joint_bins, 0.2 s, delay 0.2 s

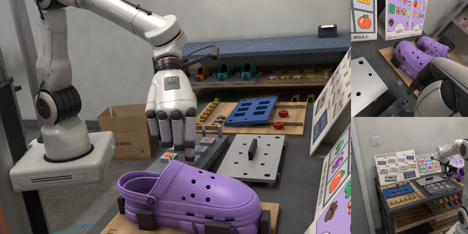R joints 35 7 108 -57 57 65, 472 -407 870, 1 -2 -100, 0 -100 2, 24, tips 21 35 176, 22 99 178, 9 62 102, -14 57 93, -31 56 83. Torso joints 333. Base. Camera 481 -1199 1224, -3 95 -31, 99 0 -11

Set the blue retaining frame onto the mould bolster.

128 128 128 128 129 127 44 128 128 128 128 128 128 128 128 129 128 128 128 128 128 128 128 128 128 128
